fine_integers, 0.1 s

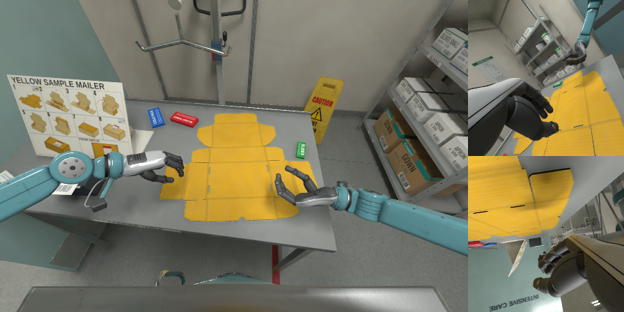R 397 -145 1006, 66 66 35, -44 72 -53, 18, tips 15 30 124, 21 63 126, 4 64 125. L 394 170 1001, 14 -39 -91, -45 79 -40, 18, tips 15 -30 125, 21 -63 125, 4 -63 126. Base. Head 0 52. Camera 114 0 1453, 61 0 -79, 0 -100 0
39742,-14485,100571,-7797,9302,1593,1796,1494,3033,12438,2109,6305,12556,420,6353,12510,39393,16997,100089,-7553,29412,-6468,1795,1455,-3039,12467,2107,-6344,12531,426,-6323,12560,0,0,0,-9,9087

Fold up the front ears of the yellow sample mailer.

39663,-14716,98876,-5695,12098,940,1779,1475,3004,12443,2107,6287,12560,421,6306,12576,37975,16867,96917,-7704,28841,-6921,1777,1463,-3009,12472,2104,-6346,12582,428,-6289,12597,12,-6,-1,-3,9082
